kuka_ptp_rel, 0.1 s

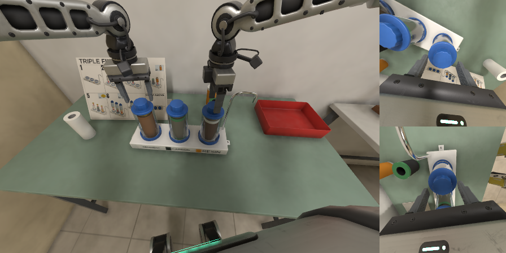R joints 130 34 -130 103 -60 71 150, 438 -170 231, 0 0 -100, -99 13 0, 70. L joints 111 17 -111 75 -66 82 -132, 513 79 231, 0 0 -100, 8 100 0, 70. Torso joints 418. Base. Head -12 48. Camera 117 -16 489, 66 -14 -74, -21 -98 0

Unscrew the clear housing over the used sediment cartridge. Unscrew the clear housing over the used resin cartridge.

R: PTP_REL {A1 -0.65, A2 -0.15, A3 -0.34, A4 0.21, A5 -0.58, A6 -0.84, A7 0.33}
L: PTP_REL {A1 -0.62, A2 0.01, A3 -0.20, A4 0.15, A5 -0.45, A6 -0.61, A7 0.13}
